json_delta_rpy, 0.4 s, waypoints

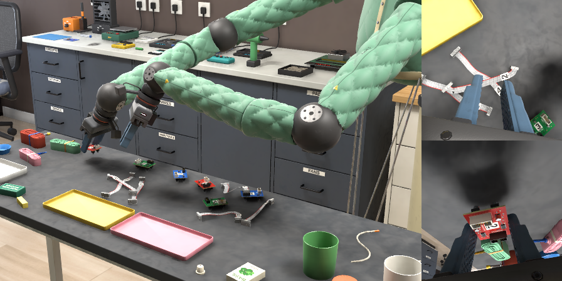R 1026 -154 846, 37 -35 -86, 70 71 1, 39. L 918 68 934, 50 2 -87, -1 -100 -3, 24. Camera 942 1724 1521, -15 -93 -34, -99 16 0

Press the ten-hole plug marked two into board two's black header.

{"right": {"position": {"x": -2.5, "y": 0.1, "z": 27.9}, "rotation": {"roll": 14.8, "pitch": 0.1, "yaw": -23.4}, "grip": 0.26}, "left": {"position": {"x": 20.3, "y": -38.8, "z": -62.5}}}
